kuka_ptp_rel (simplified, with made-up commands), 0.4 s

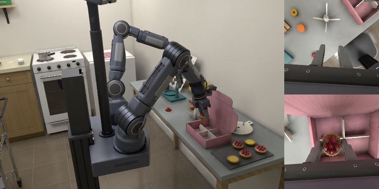R joints -22 43 4 97 -41 42 49, 510 -27 114, 26 2 -97, 9 -100 0, 44. L joints -10 14 -1 102 -15 58 -25, 456 187 242, 16 -13 -98, -64 -77 0, 30. Torso joints 528. Base. Camera -111 -1188 786, 21 90 -38, 97 -25 -5

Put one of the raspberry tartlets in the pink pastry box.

R: PTP_REL {A1 1.06, A2 10.17, A3 -2.64, A4 -6.34, A5 -1.60, A6 -5.02, A7 0.19}
R: GRIP(43.1)
L: PTP_REL {A1 -0.03, A2 -0.12, A3 0.01, A4 0.12, A5 -0.02, A6 -0.02, A7 0.04}
